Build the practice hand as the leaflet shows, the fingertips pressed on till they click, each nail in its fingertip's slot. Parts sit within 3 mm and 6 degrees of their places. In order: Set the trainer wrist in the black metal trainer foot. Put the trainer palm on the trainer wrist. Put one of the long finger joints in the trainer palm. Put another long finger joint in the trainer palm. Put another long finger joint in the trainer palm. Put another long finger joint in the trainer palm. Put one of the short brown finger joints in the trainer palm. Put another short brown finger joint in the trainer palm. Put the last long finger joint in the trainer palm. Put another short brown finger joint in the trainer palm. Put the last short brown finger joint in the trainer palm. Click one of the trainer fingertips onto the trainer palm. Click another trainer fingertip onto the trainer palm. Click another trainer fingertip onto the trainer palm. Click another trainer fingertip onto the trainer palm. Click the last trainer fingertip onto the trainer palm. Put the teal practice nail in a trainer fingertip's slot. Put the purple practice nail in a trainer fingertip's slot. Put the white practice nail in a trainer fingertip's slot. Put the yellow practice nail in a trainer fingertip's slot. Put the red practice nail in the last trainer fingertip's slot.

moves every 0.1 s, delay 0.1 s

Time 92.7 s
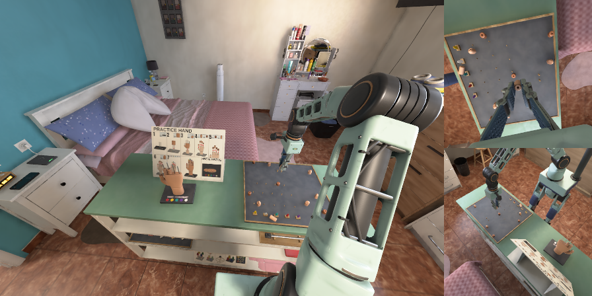C540 R570639386501600502500498600017e561525309

R445478493499501501500
R445478493
R447478493
R445478492
R446479493
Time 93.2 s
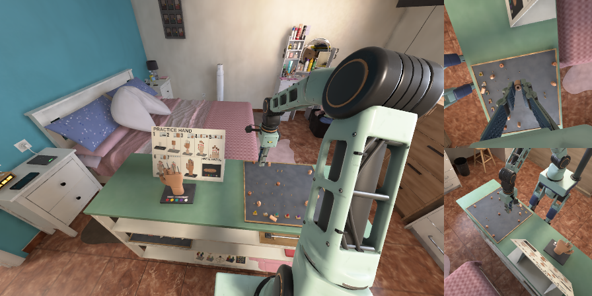C540 R540627382500600501501499600017e547517303

R446478494
R445478494
R445478493
R446478493
R445478493
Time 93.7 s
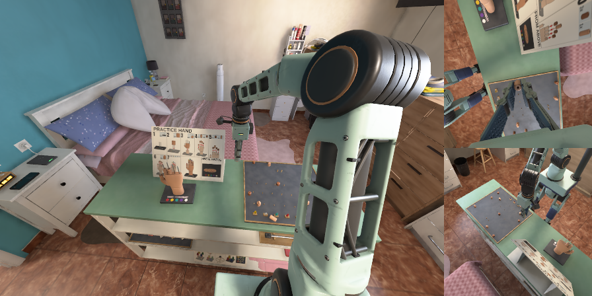C540 R510615377500600501501499600017e536514299

R446479493
R445481493
R443483493
R442486493500499501500
R443490493
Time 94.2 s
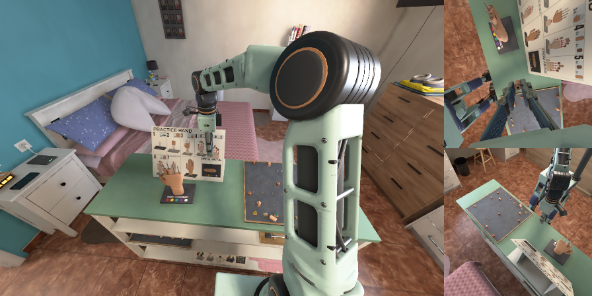C540 R479604373500600501501499600017e525517302

R443495493
R442499492
R450503493
R459504494
R472504496
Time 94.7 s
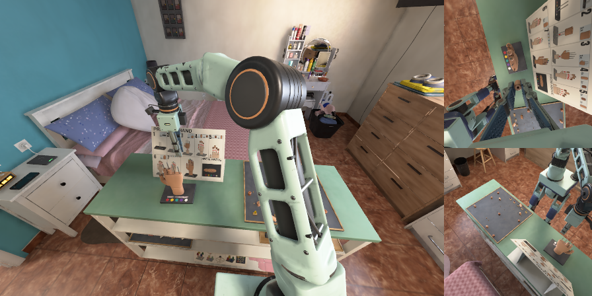C540 R449602369500600501500499600017e511524308

R482502498
R492501500
hold
hold
R500499500
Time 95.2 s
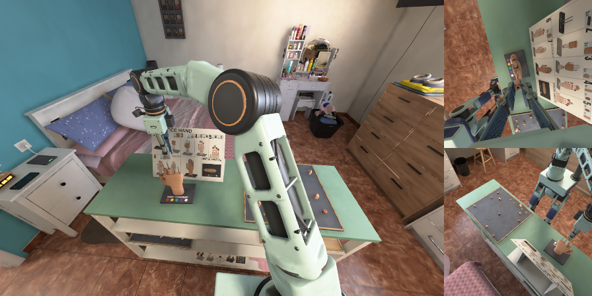C540 R443603368499600501501499600017e508526309

hold
hold
hold
R500506499
R501513499
R501518500
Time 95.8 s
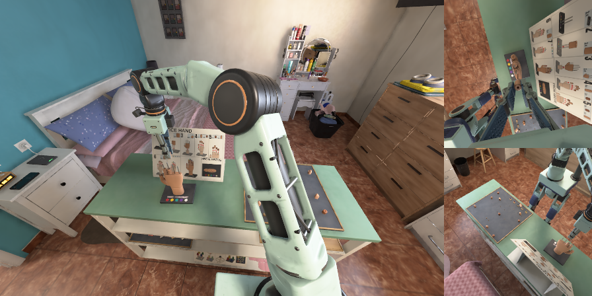C540 R443605368499600501500499600017e508526309

R501519500
R500516499
R500511500
R500510500500500499500
R500514500
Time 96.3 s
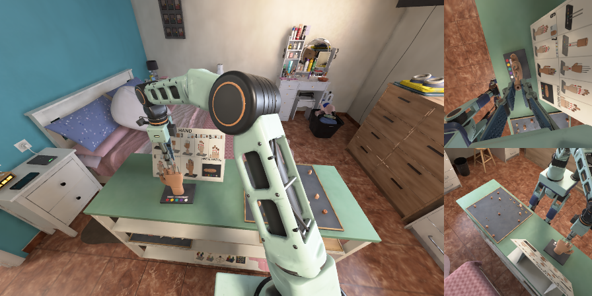C540 R443614368499600501501499600017e508527311

R499520500
R500524500
R500524500
R500521500
R500515500
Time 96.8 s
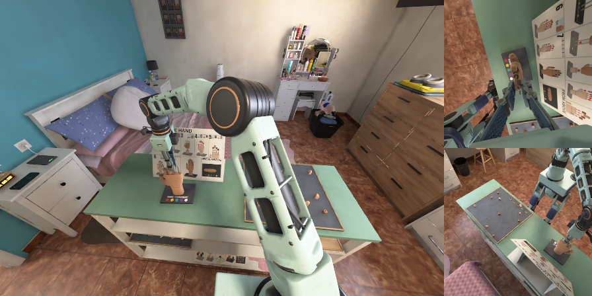C540 R443625368500600501500499600017e506530313

R500508500
hold
R500501500
hold
hold
R500501500500500500513
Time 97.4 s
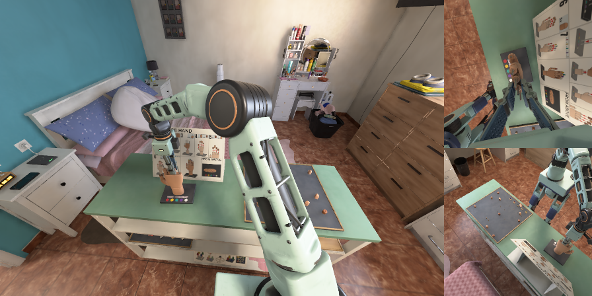C540 R443628368500600501500499600017e506531314

hold
hold
hold
R500496500
R500489500
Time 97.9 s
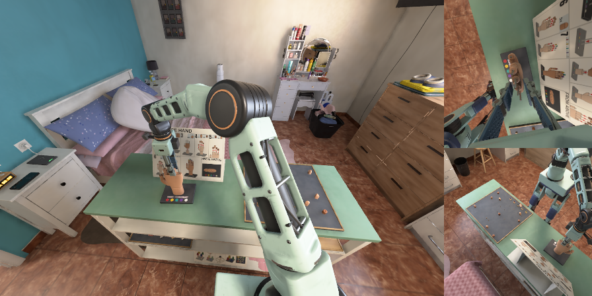C540 R443628368500600501500499600030e506531314

R500478500
R500467500
R500462500499500500500
R500464500
R507473500499500499500
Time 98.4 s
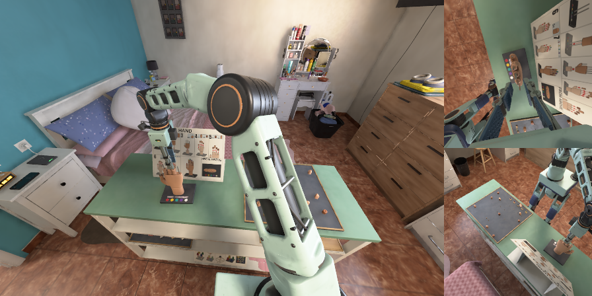C540 R443613368499600500501500600030e508527310

R518480500
R533488500
R547497500
R554507500
R556516499
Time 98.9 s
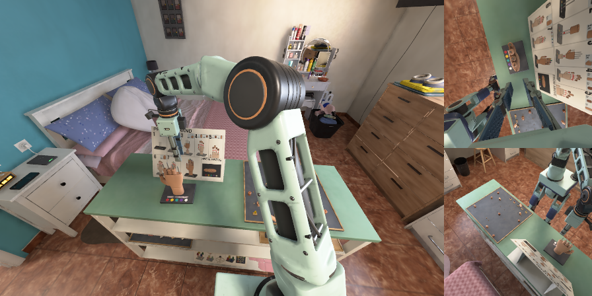C540 R460606368500600500500500600030e519519304

R553524499
R551530499
R549534499
R546536499
R547539499
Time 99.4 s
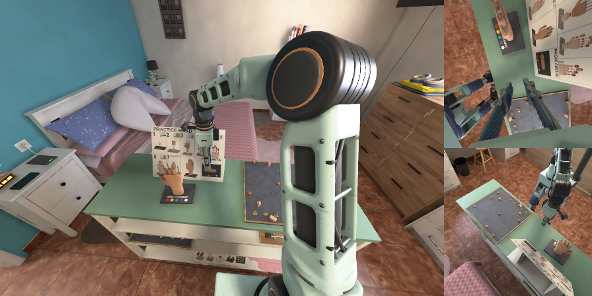C540 R488622368500600500500500600030e530515301

R547539499
R547538499501500500500
R547538499
R546537499
R546538499
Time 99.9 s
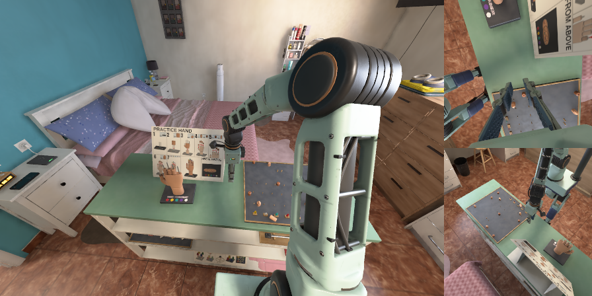C540 R514643367500600501500499600030e540518306

R542534499
R536530498
R528523499
R519515500
R510507500
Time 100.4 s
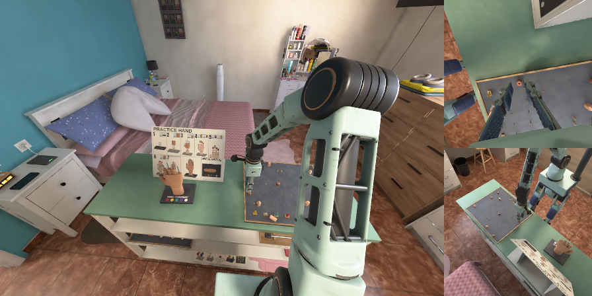C540 R533660367500600501500499600030e548524312

R504503499
hold
hold
hold
hold
R499508500
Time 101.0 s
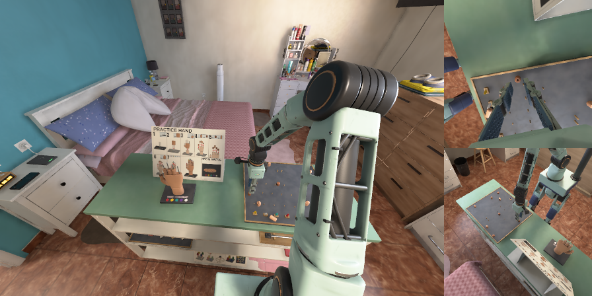C540 R535661367500600501500499600030e548524312

R499516500
R499522500
R499523500
R500516500
R500508501501500500481
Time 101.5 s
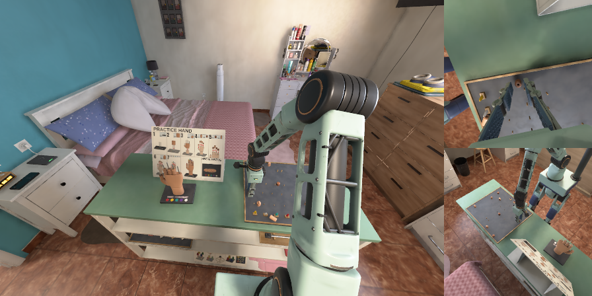C540 R535671367500600500500500600030e547530318

hold
hold
hold
hold
hold
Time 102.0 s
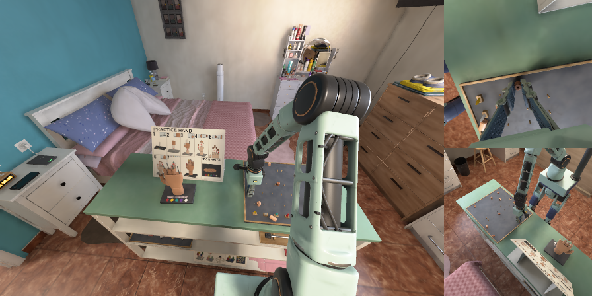C540 R535672367500600501500499600017e547530318

R500499499
R500494500
R500487500
R499478500
R497470500
R490466501
